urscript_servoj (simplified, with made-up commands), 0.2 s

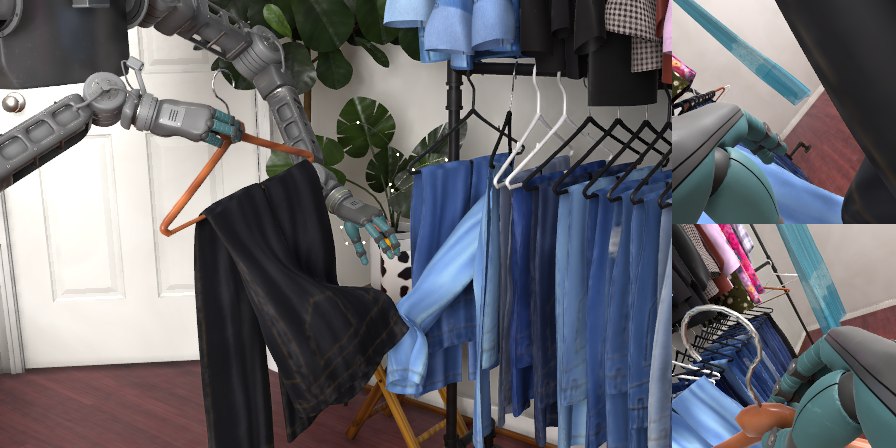R joints -1 31 -53 143 -19 -54 106, 347 49 971, 25 85 -46, 97 -25 5, 13, tips 16 31 125, 25 59 126, 7 58 125, -10 43 56. L joints 32 66 -86 88 -77 -24 134, 490 379 669, 45 4 -89, -80 46 -38, 94, tips 15 8 124, 24 -102 125, 6 -101 125, -10 -40 66. Torso joints 339. Base. Camera 1179 -1260 1192, -42 87 -25, 90 43 -2
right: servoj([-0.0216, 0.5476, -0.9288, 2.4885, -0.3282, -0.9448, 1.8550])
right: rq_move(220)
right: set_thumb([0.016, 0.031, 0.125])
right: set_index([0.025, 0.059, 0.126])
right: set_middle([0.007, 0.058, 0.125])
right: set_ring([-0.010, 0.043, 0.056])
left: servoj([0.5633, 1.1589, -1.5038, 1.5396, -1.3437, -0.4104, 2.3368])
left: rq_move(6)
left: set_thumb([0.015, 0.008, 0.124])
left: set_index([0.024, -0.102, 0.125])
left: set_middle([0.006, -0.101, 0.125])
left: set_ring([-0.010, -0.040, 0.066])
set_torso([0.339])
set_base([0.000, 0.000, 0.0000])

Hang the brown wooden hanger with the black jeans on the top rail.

right: servoj([-0.0215, 0.5489, -0.9269, 2.4932, -0.3269, -0.9494, 1.8546])
right: rq_move(255)
right: set_thumb([0.023, 0.062, 0.112])
right: set_index([0.021, 0.042, 0.119])
right: set_middle([0.005, 0.043, 0.117])
left: servoj([0.5522, 1.1128, -1.5039, 1.4956, -1.3529, -0.4212, 2.3393])
left: rq_move(0)
left: set_thumb([0.015, 0.010, 0.124])
left: set_index([0.024, -0.103, 0.125])
left: set_middle([0.006, -0.104, 0.125])
